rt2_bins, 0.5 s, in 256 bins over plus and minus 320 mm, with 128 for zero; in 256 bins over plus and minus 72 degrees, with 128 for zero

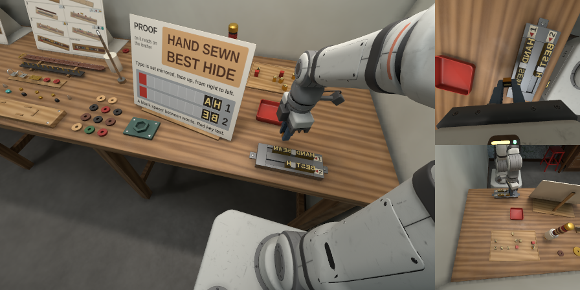R 394 73 77, 0 0 -100, -93 -36 0, 17. Base. Camera -8 170 541, 54 16 -83, 29 -96 0

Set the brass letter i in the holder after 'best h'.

0 102 126 123 129 128 102 231 128 128 128
